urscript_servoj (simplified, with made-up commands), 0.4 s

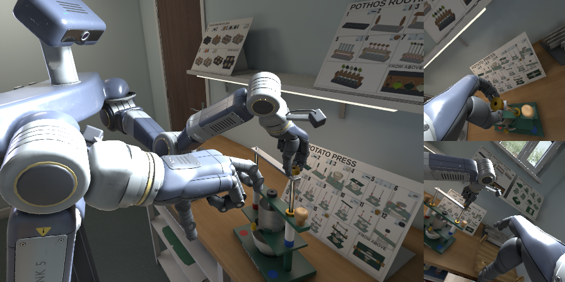R joints 80 62 -21 112 94 -100 -5, 380 -350 439, 36 24 -90, 84 34 43, 96, tips 15 -12 123, 24 105 124, 7 106 126, -10 40 66, -21 39 60. L joints -47 84 15 36 -56 -107 63, 580 -97 356, 0 1 -100, -75 -66 0, 24, tips 15 -27 124, 23 -67 125, 6 -66 124, -10 -43 56, -22 -42 51. Torso joints 710. Base. Camera 358 -678 675, 3 93 -37, 100 -6 -6
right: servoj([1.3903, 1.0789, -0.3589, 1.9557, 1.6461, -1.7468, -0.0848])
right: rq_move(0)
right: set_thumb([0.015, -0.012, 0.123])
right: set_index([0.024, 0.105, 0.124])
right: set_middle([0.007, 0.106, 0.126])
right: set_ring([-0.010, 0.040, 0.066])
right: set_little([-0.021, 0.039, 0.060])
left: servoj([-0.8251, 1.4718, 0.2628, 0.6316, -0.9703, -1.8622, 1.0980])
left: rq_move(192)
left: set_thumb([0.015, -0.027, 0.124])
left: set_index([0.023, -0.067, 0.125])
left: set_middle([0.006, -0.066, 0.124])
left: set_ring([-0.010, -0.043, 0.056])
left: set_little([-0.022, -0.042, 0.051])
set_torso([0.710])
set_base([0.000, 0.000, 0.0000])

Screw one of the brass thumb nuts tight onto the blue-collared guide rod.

right: servoj([1.3898, 1.0795, -0.3591, 1.9563, 1.6458, -1.7466, -0.0838])
right: set_middle([0.007, 0.107, 0.126])
right: set_ring([-0.010, 0.040, 0.065])
right: set_little([-0.021, 0.039, 0.059])
left: servoj([-0.8278, 1.3582, 0.2670, 0.8915, -0.8565, -1.7804, 0.7187])
left: rq_move(231)
left: set_thumb([0.014, -0.037, 0.122])
left: set_index([0.023, -0.061, 0.124])
left: set_middle([0.006, -0.063, 0.123])
left: set_ring([-0.010, -0.044, 0.055])
left: set_little([-0.021, -0.042, 0.051])
set_base([0.000, 0.000, -0.0003])
